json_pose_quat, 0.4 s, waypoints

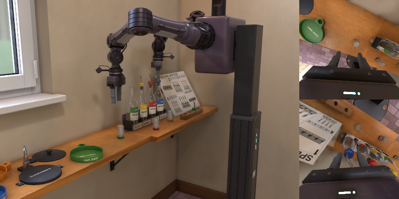R 479 -113 256, 0 0 -100, -53 85 0, 48. L 424 368 212, 0 0 -100, 26 -97 0, 54. Base. Camera -502 1476 496, 54 -82 -19, -84 -55 0
{"right": {"position": [0.479, -0.113, 0.256], "rotation": [0.001, -0.274, 0.962, -0.001], "gripper": 0.048}, "left": {"position": [0.424, 0.368, 0.212], "rotation": [0.002, 0.991, 0.132, 0.000], "gripper": 0.054}, "base": [0.000, 0.000, 0.000]}

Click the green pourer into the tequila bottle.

{"right": {"position": [0.479, -0.114, 0.274], "rotation": [-0.004, -0.241, 0.970, -0.003]}, "left": {"position": [0.425, 0.368, 0.212], "rotation": [0.001, 0.991, 0.132, 0.000]}}
